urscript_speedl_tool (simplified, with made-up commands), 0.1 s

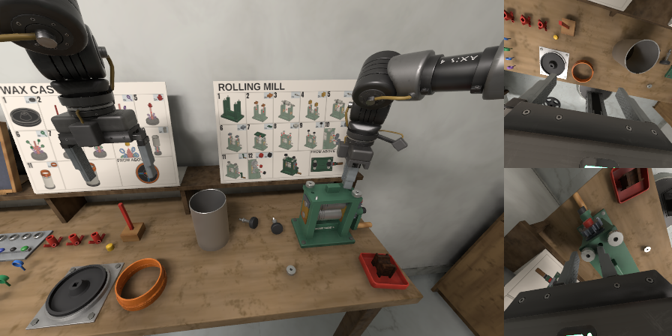R 277 315 450, 0 100 0, -28 0 -96, 34. L -268 206 322, 0 100 0, 100 0 10, 110. Base. Camera 499, 0 52 85, 100 0 0

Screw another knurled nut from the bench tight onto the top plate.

right: speedl(in_tool([0.002, 0.002, 0.007, 0.02, -0.02, -2.25]), a=5)
right: rq_move(175)
left: speedl(in_tool([0.000, 0.000, 0.000, 0.00, 0.00, 0.00]), a=5)
left: rq_move(0)
set_base([0.000, 0.000, 0.00])
